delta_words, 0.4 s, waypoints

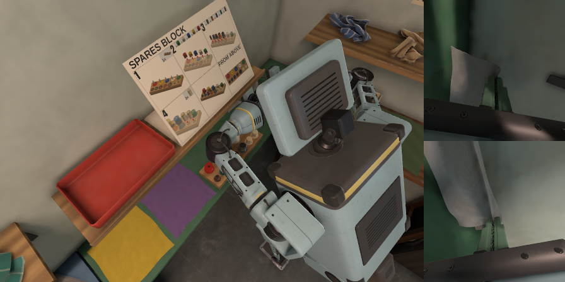R 207 837 932, -62 43 66, -30 -91 30, 2. L 67 835 797, -61 43 67, -30 -91 30, 2. Base. Camera 969, -5 84 54, 100 6 0

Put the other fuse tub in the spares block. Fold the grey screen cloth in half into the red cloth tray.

R right 0 tipaway 0 close 2 L right 0 tipaway 0 open 1 B494531508
